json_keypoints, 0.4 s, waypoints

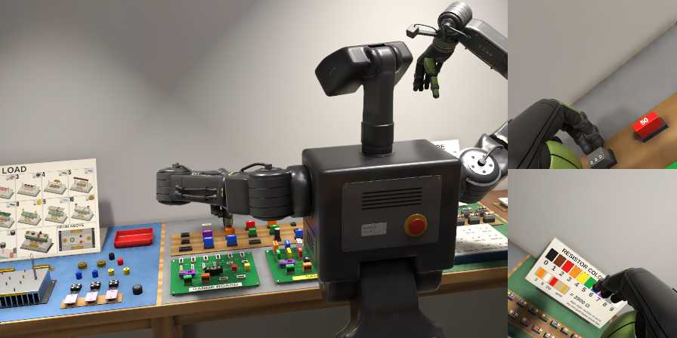R 424 -284 469, 0 0 -100, 100 0 0, 96, tips 15 -12 123, 21 106 124, 4 106 125, -13 107 122, -28 104 102. L 644 273 27, 5 0 -100, -100 0 -5, 20, tips 15 -30 124, 24 -64 125, 6 -65 125, -9 -40 66, -21 -39 60. Base. Camera -997 371 753, 94 -11 -31, -13 -99 -5
{"right": {"points": [424.4, -284.2, 589.1, 366.2, -283.9, 469.2, 482.2, -283.7, 469.0], "thumb": [15.0, -12.0, 123.1], "index": [21.1, 105.6, 124.2], "middle": [4.0, 106.3, 125.3], "ring": [-12.5, 106.7, 121.6], "little": [-28.1, 104.4, 102.2]}, "left": {"points": [638.5, 272.3, 146.8, 624.3, 272.9, 26.0, 663.9, 272.9, 27.8], "thumb": [14.5, -29.8, 123.8], "index": [24.0, -64.2, 125.1], "middle": [6.1, -64.7, 125.3], "ring": [-9.4, -40.2, 66.3], "little": [-20.9, -39.4, 59.6]}, "base": [0.0, 0.0, 0.000]}

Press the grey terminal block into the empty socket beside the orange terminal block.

{"right": {"points": [423.8, -283.3, 589.3, 365.8, -283.4, 469.3, 481.8, -283.4, 469.3], "thumb": [14.9, -12.0, 123.1]}, "left": {"points": [637.8, 273.0, 146.5, 627.8, 273.0, 25.9, 660.1, 273.2, 27.5], "thumb": [14.5, -32.8, 123.9], "index": [24.0, -60.2, 125.1], "middle": [6.1, -59.7, 125.3], "ring": [-9.5, -39.4, 65.6], "little": [-20.7, -39.4, 59.7]}, "base": [0.3, 0.5, 0.000]}
